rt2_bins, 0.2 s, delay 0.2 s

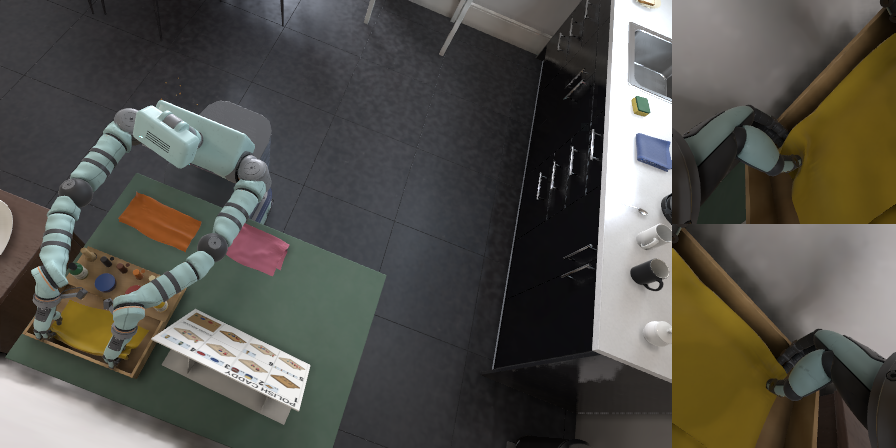R 838 -105 841, 7 0 -100, 100 0 7, 20, tips 13 23 104, 17 56 105, 3 53 105. L 838 98 842, 8 -1 -100, -100 0 -8, 20, tips 13 -22 104, 18 -55 105, 4 -55 105. Base. Camera 858 525 2214, -45 2 -89, -33 93 19

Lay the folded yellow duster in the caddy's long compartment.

0 129 128 141 128 128 128 170 128 128 128 128 128 128 128 129 128 129 128 140 128 128 128 182 128 128 128 128 128 128 128 128 128 128 128 128
